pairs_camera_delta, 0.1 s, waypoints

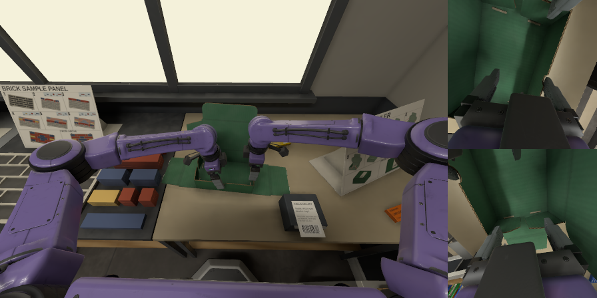R 117 72 646, 1 62 78, 11 -78 62, 90. L -12 105 647, 25 67 70, -3 72 -69, 94. Base. Head 2 50. Camera 1426, 0 -65 -76

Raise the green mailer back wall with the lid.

R: position x=+0 y=+7 z=+7 rotation rx=-0.5 ry=+0.1 rz=+0.4 grip=+1 | L: position x=-5 y=-15 z=-17 rotation rx=-1.3 ry=-11.8 rz=-10.1 | base forward=+0 left=+0 turn_left=+0.1 | head pan=-0.2 tilt=-0.7
